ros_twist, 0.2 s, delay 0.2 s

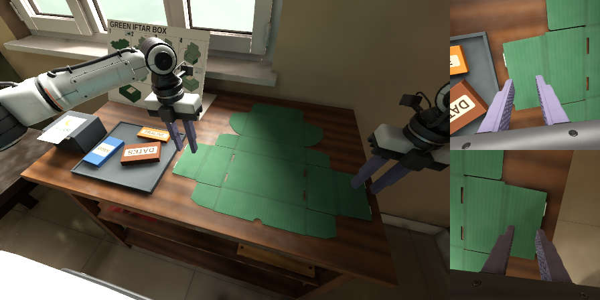R 513 -234 54, -1 10 -100, 2 -99 -10, 36. L 506 250 53, -1 -10 -100, 2 -100 10, 36. Base. Head 17 47. Camera 147 23 479, 65 20 -73, 29 -96 0

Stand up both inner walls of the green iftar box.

right_twist: {linear: {x: -0.001, y: 0.011, z: -0.052}, angular: {x: 0.00, y: 0.00, z: 0.00}}
right_gripper: {position: 0.036}
left_twist: {linear: {x: -0.001, y: -0.012, z: -0.048}, angular: {x: 0.00, y: 0.00, z: 0.00}}
left_gripper: {position: 0.036}
cmd_vel: {linear: {x: 0.000, y: 0.000}, angular: {z: 0.00}}
head: {pan: 0.00, tilt: 0.00}
